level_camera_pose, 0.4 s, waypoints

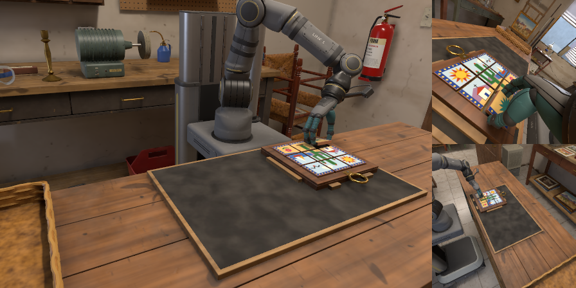R 302 323 787, 7 98 -19, -87 -3 -49, 50, tips 14 8 105, 18 71 105, 4 71 106. Base. Camera 372, 2 41 91, 100 -5 0
R575581447507598481413497451050t500500500i500500500m500500500 B500500500

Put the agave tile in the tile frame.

R576578447507598482413497451061t499494500i500505500m500505500
